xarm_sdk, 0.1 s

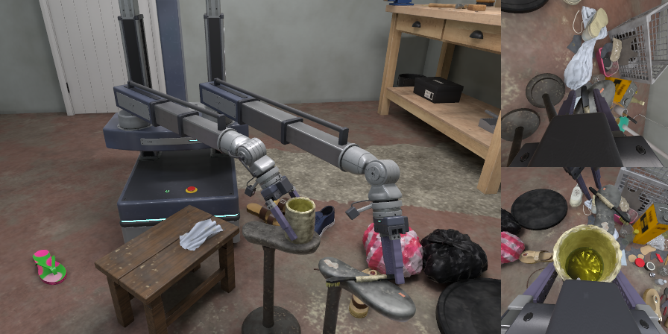R 737 385 433, 43 50 -75, 76 -66 0, 80. L 911 567 407, 52 4 -86, 86 0 52, 34. Camera 1506 190 1000, -89 7 -44, 9 100 -1
right.set_servo_cartesian([736.7, 384.8, 433.1, -179.8, -41.4, 48.9])
right.set_gripper_position(850)
left.set_servo_cartesian([911.4, 567.0, 407.4, 148.9, -2.0, 90.9])
left.set_gripper_position(363)

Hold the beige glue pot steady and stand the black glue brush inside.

right.set_servo_cartesian([736.7, 384.9, 433.3, -179.8, -41.4, 48.9])
right.set_gripper_position(744)
left.set_servo_cartesian([911.7, 567.5, 407.4, 148.9, -2.0, 91.0])
left.set_gripper_position(2)
